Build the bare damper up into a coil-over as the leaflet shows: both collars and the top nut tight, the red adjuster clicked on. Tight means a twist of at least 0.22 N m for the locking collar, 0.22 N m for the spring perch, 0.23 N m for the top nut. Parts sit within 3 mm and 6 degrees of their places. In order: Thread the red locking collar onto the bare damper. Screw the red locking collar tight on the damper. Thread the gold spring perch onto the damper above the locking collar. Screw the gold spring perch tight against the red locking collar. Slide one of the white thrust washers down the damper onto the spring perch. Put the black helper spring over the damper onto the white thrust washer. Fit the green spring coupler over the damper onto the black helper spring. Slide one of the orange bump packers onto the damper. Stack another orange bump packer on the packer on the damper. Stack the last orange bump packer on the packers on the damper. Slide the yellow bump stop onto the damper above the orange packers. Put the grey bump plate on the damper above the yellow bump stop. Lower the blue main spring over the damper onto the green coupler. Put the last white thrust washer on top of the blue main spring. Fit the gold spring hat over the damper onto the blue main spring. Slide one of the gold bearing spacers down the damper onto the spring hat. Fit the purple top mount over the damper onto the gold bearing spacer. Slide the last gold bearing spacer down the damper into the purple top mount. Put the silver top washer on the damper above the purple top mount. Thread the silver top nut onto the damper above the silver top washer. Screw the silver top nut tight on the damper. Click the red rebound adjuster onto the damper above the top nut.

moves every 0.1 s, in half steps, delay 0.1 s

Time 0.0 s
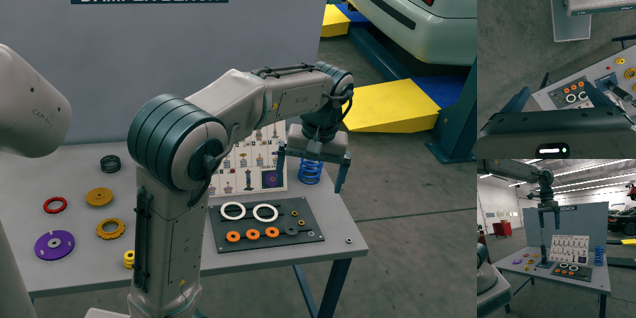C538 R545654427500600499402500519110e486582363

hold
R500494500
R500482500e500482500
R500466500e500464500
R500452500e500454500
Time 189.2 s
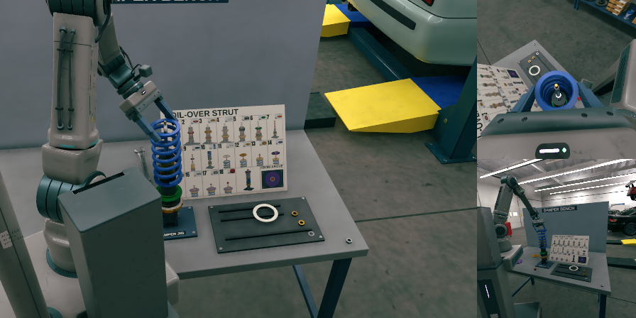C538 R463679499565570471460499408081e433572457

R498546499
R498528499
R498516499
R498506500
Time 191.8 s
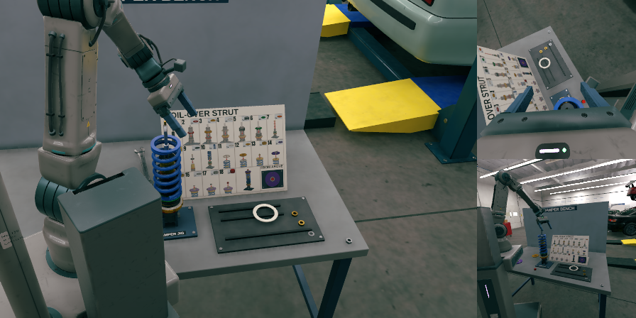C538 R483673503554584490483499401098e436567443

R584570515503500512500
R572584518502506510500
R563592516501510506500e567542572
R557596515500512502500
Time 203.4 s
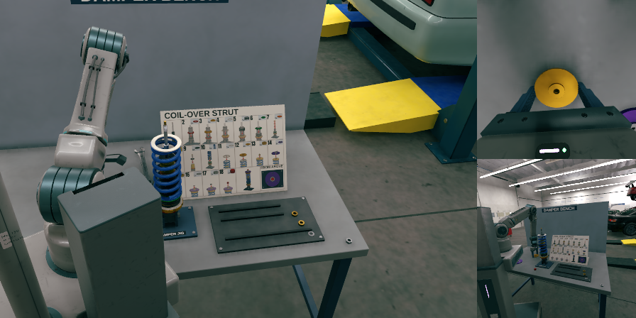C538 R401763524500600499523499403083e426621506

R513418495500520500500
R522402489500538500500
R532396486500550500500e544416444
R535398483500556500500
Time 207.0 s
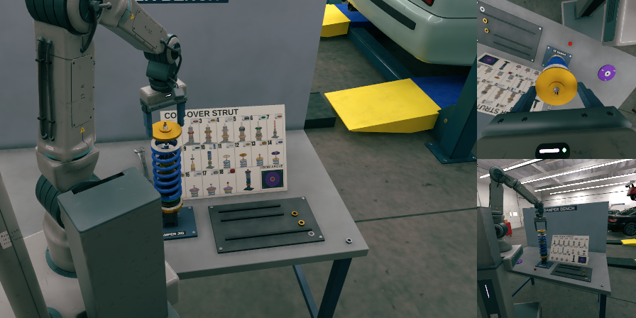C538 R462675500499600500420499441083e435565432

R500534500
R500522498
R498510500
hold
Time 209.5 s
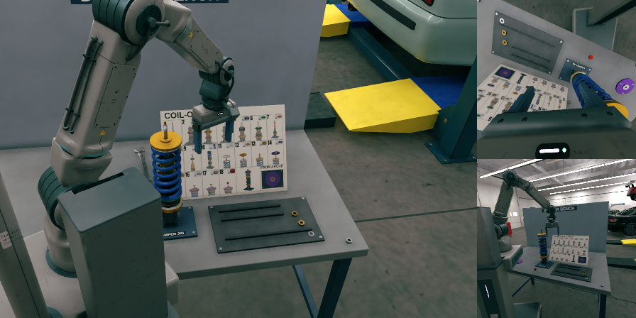C538 R498690501499600499421499439060e461574444

R579572512500502498473
R579572514
R580572516501502498500
R580572516502504500500
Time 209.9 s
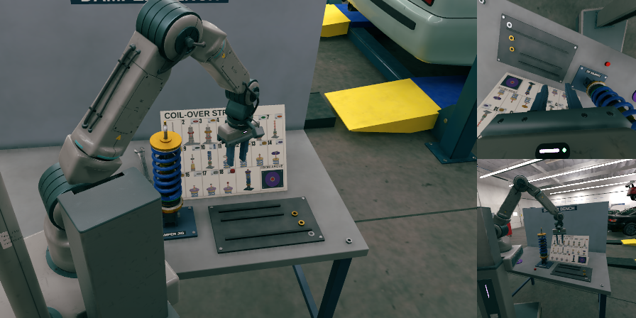C538 R513703503499600499420499440033e473582451

R578572518
R578570518
R578570518500502498500
R578570518
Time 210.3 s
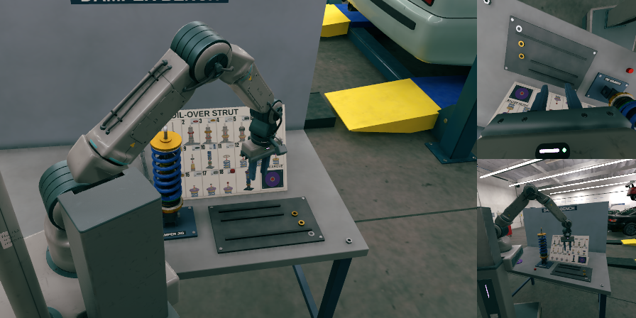C538 R529718506499600499419498441033e487596457

R579570520
R579570520502502500500
R578570518
R578570518
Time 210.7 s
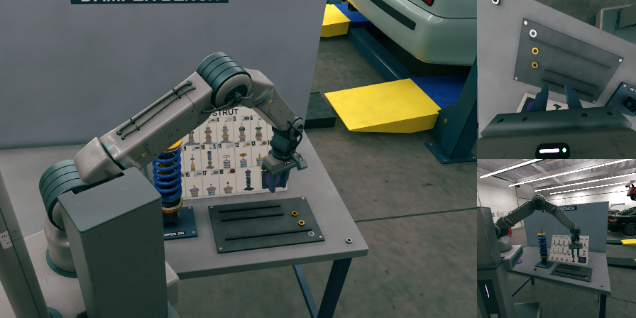C538 R548735510499600499418498442033e501619463

R574574517
R566576517
R544568512
R520554507
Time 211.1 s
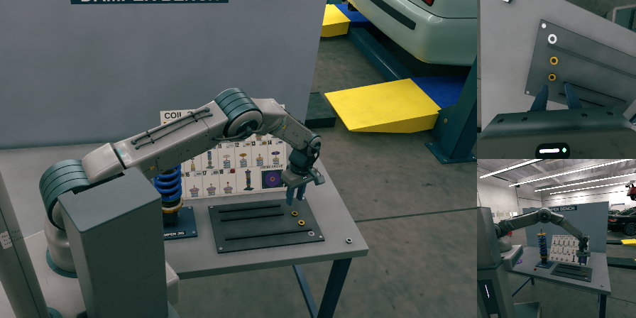C538 R560749513498600499418498442033e506636465

R505530503
R500512502
hold
hold
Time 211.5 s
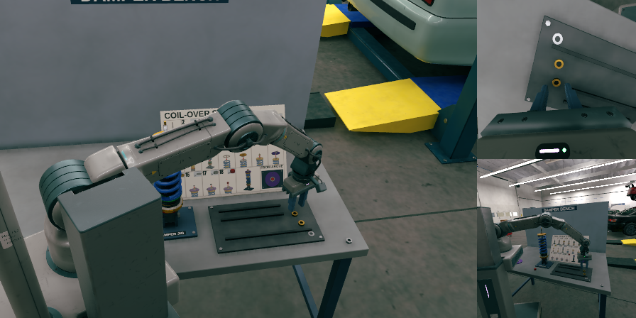C538 R562755514499600499418499442033e507645467

R500514500
R500530500
R500538500
R500532502
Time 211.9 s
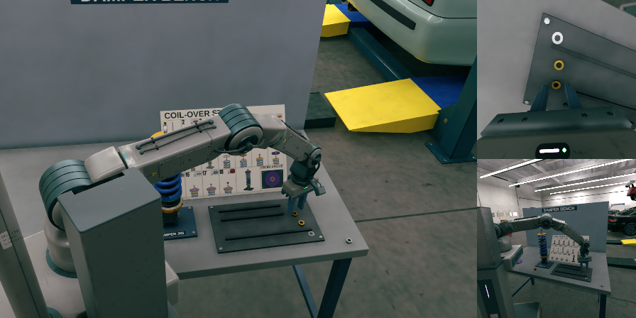C538 R562760514499600499418499442033e508649467

R500522500
hold
hold
R500500500500500498481
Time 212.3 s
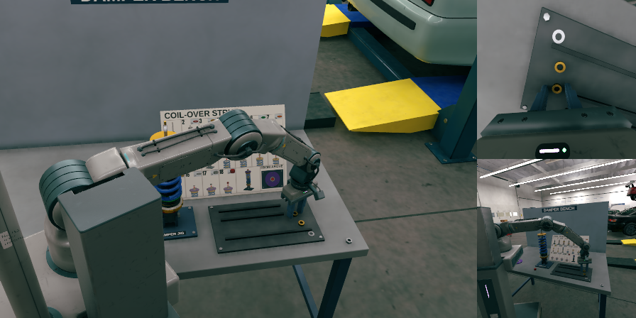C538 R562763514499600500418499442033e508652467

R500500500
R498500500500500500500
hold
R500494498
R498472499500502500494
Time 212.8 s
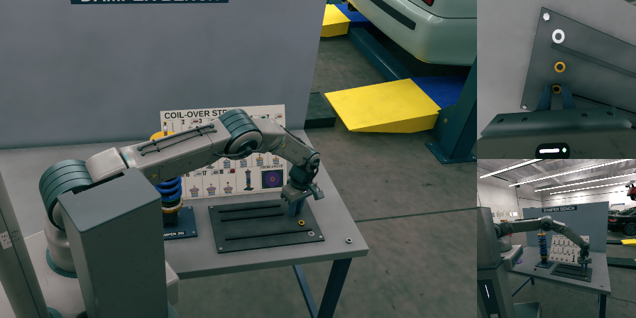C538 R562763514500600499418499442019e508651468

R492446500
R468428497500508500500
R441422494500516500500
R424424494500522500500
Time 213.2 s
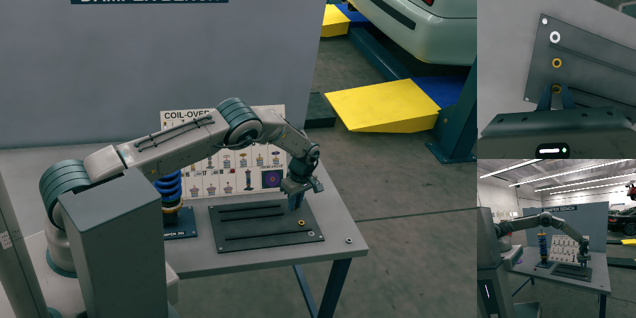C538 R557752513500600500416500446018e505634467

R417428495499524502500e462398495
R415430496499524502500
R417428495500522502500
R417426495500520500500
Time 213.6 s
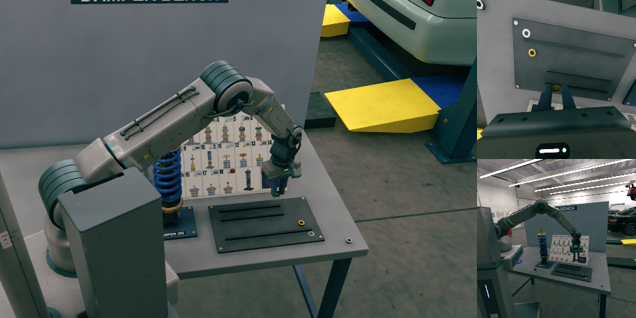C538 R543738512500600500409500459018e498618466

R420424494498520500500
R423422498499518502500
R424420500500518502500
R426418499500516500500
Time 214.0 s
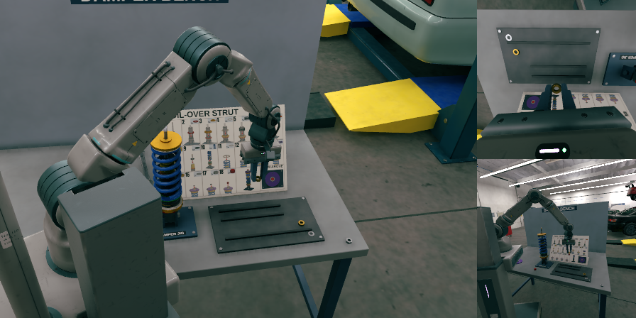C538 R524720512500600500403500474018e482596464

R426418501498516500500
R430416500499514502500
R430416498500512502500
R429418495500510500500
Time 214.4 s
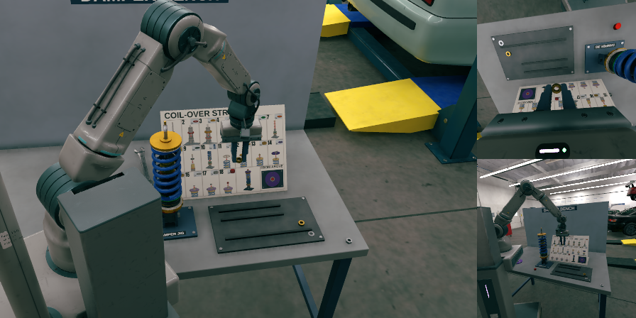C538 R509703512500600500401500485018e468583458

R426420493500508500500
R425422489499506502500
R424424483499504502500
R421426480
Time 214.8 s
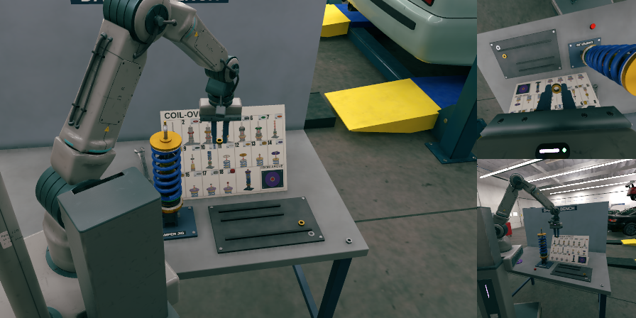C538 R494686510500600500400500490018e453573449

R421428478
R420430476
R419432472
R419434470500498500500
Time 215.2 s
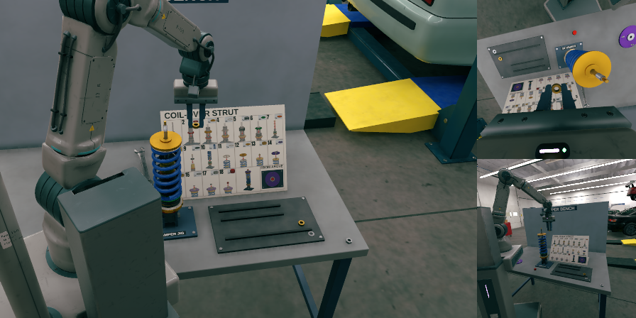C538 R477671505500600500400500491018e439566437

R421442472
R441476477498496500500
R464512486
R485520495
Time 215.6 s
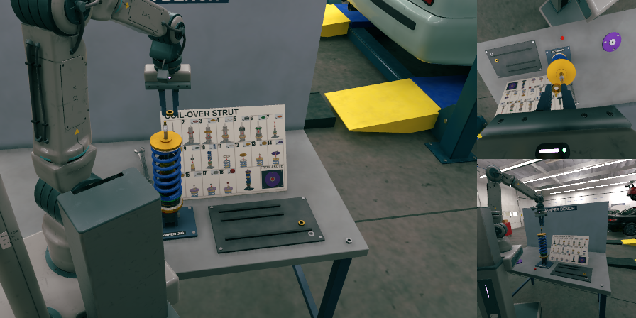C538 R463662500500600499401500489018e430564428

R494508499500500502500
hold
hold
R502512501
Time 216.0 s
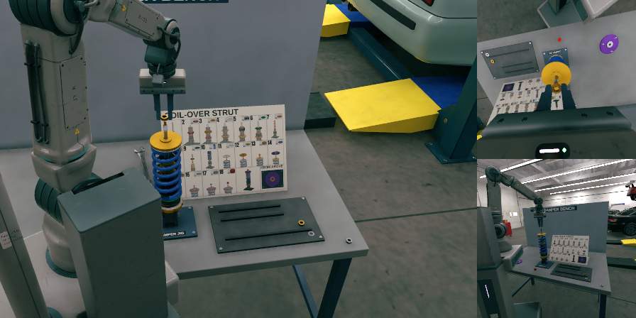C538 R462664499499600499401499489018e430564428

R502524501
R500526500
R500522500
R500526498
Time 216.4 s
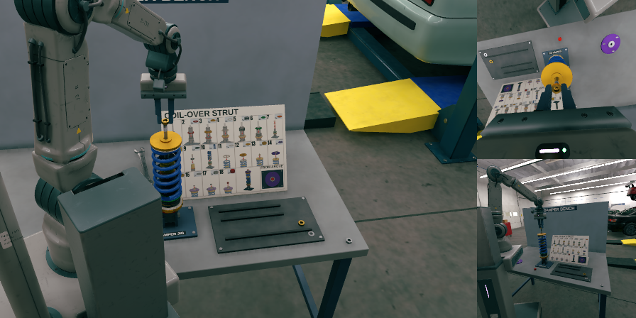C538 R462668500499600499401499489018e432564430

R500532500
R500538502
R500540500
R500534500
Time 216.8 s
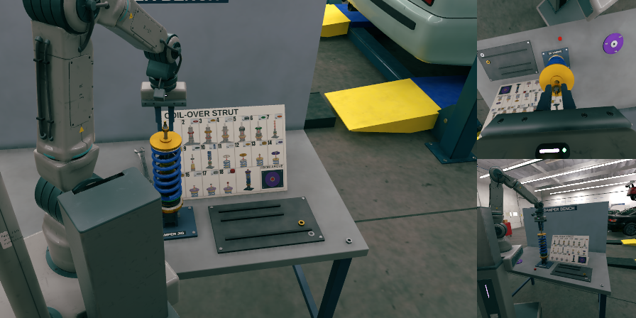C538 R462676500499600499401499489018e435565434

R500524500
R500512500
hold
hold
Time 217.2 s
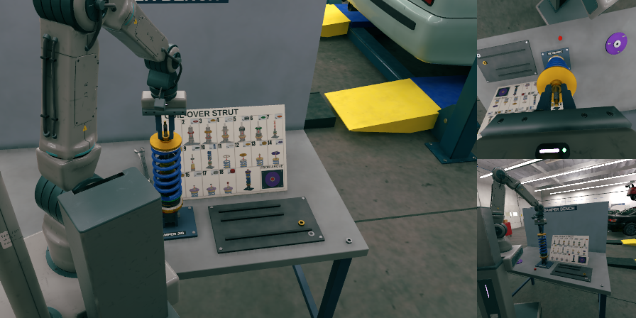C538 R462680500499600499401499489018e436565436

R500500500500500500515
hold
hold
hold
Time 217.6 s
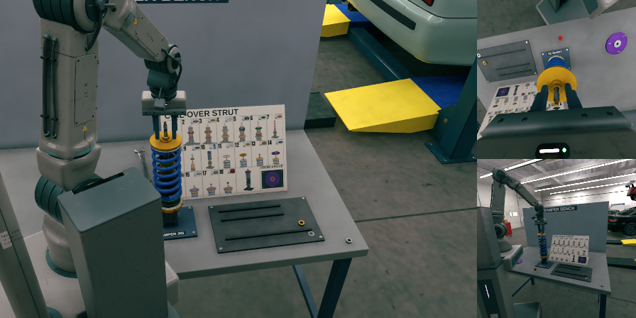C538 R462680500500600499401499489033e436565436

R500486500
R500460500
R498432499
R498408499
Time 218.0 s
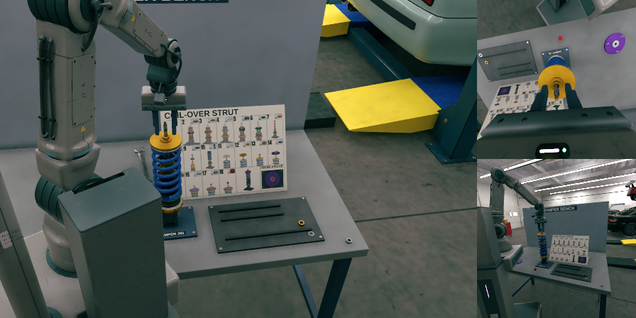C538 R462672500499600500401499489033e433564432

R479424491494494499500
R447468478483486498500
R421516470478482495500
R414544467478482495500
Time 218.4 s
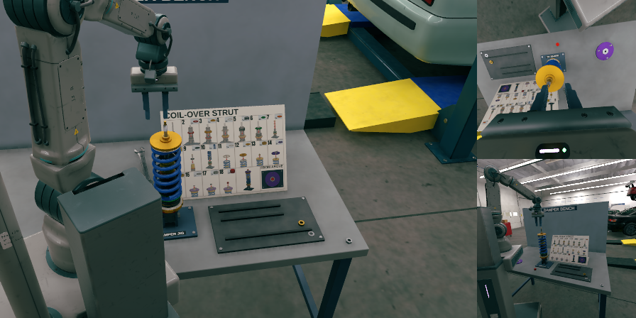C538 R455663497501600492402500482033e429564427

R418558466481486496514
R423566469483488498500
R426572473487490497500
R428576474489492497500
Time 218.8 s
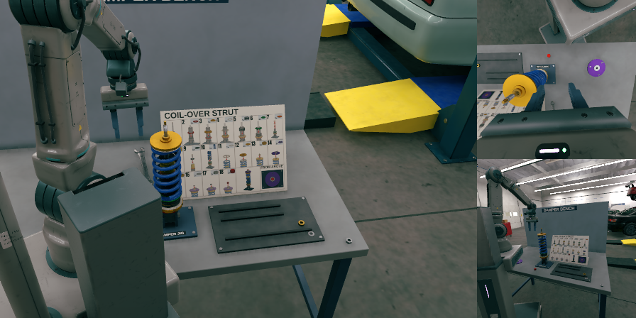C538 R436677490506598479404500472047e429564433

R433580477491496498500e519512561
R436582481494498499500
R438584482
R436586481496498499500
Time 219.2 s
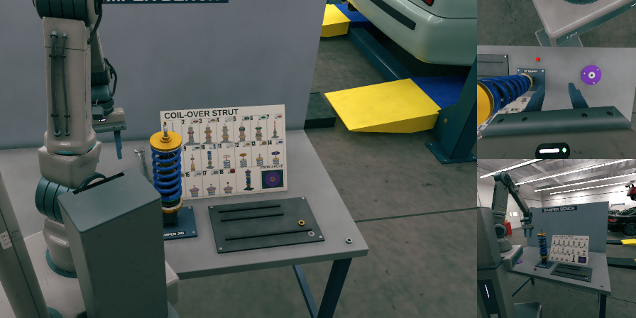C538 R422695485508596474405500470047e432568448

R436584481496498499500
R436584482496500499500
R436582482494500499500
R434582481494498499500
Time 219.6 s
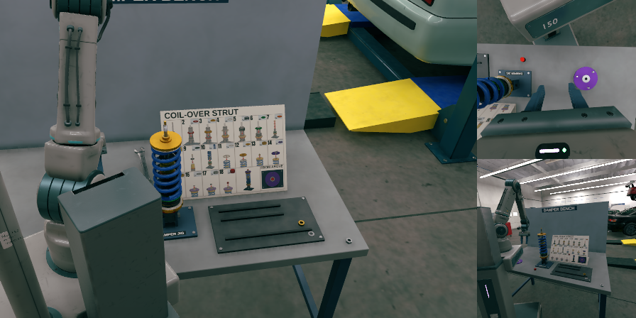C538 R410710481510595471405500469047e430574463

R432582483494498499500
R432582483493498498500
R432580483493498498500
R430580484493498498500
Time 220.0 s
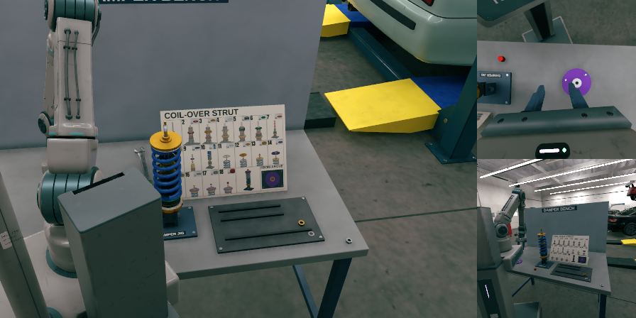C538 R394730477512593465405500467047e415592486

R432580483491498498500
R437584484491498498500e436588552
R454578486e446582542
R475566490498500499500
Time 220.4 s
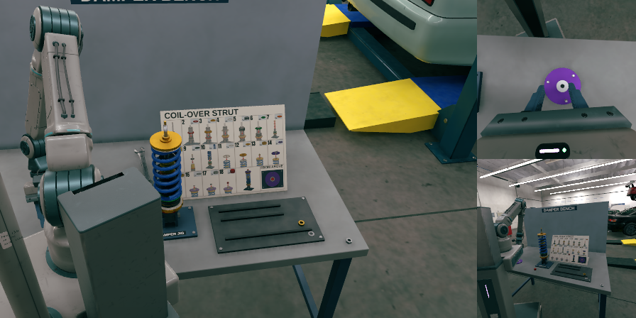C538 R382747474515590460406500466047e401610497

R492544492
R499522496
hold
hold
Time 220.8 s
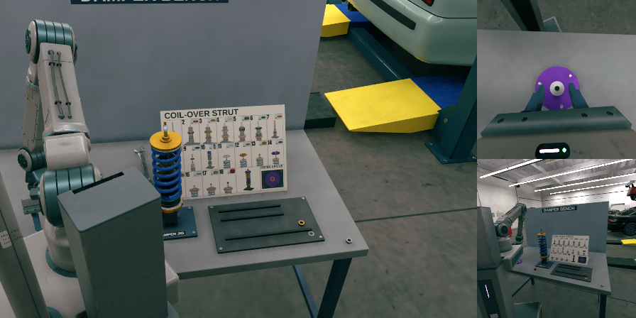C538 R381753473515590459406501466047e398615499

hold
hold
R501518496
R502536493
R501542494
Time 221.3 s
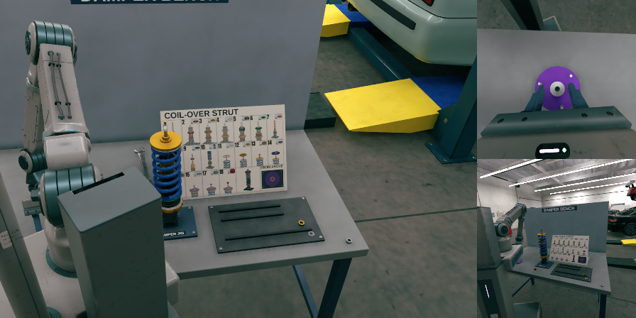C538 R381757472515590460406500466047e396618500

R501534498
R502520500
hold
hold
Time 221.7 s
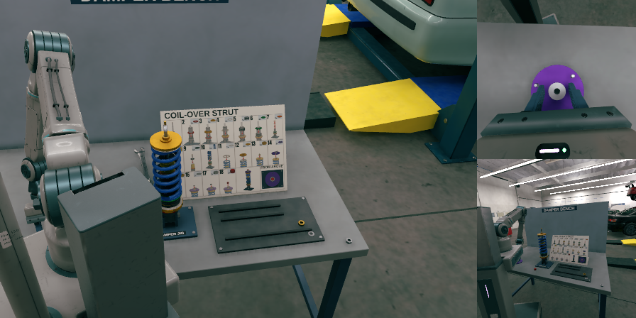C538 R381761472515590460406501466047e394622501

R500500500500498502481
hold
R500500500500500500500
hold
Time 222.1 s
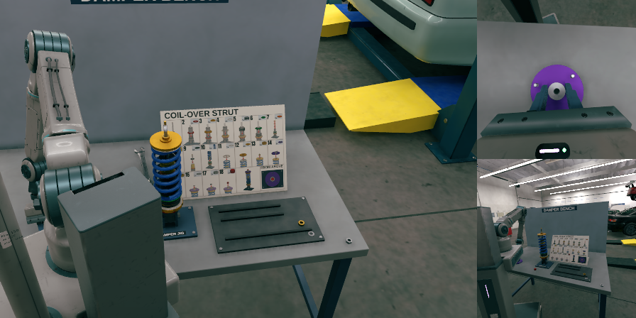C538 R381761472515590460406500466035e394622501

hold
R500500500500500500492
R500494500
R502470500
R507442502
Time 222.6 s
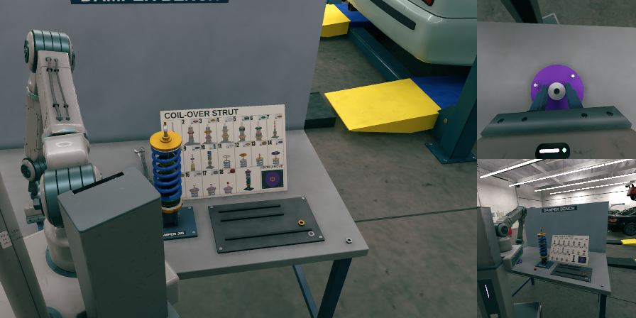C538 R381759472515590460406500466035e395620501

R527418508
R547406515
R560404520
R567408521e587422461
